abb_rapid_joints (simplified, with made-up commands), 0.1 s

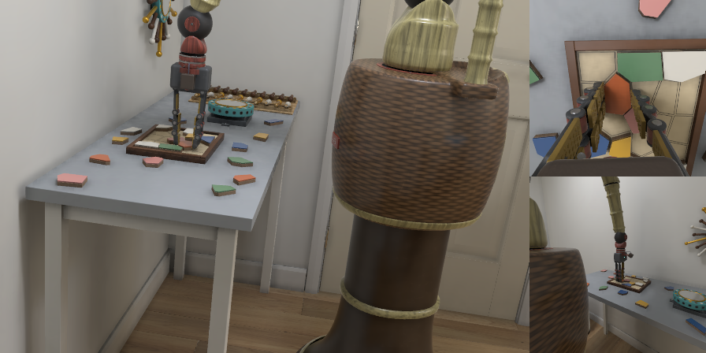R joints 11 35 31 95 0 19 -88, 551 -101 40, 0 0 -100, 98 -22 0, 35. Torso joints 309. Base. Camera 601 1467 457, -15 -94 -30, -99 13 10
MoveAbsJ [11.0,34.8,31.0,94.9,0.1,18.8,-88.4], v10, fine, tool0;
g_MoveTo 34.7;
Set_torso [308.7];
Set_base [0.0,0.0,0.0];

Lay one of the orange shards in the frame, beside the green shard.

MoveAbsJ [11.1,35.1,31.1,94.7,0.0,18.7,-88.5], v20, fine, tool0;
g_MoveTo 50.1;
Set_base [0.0,0.2,0.0];
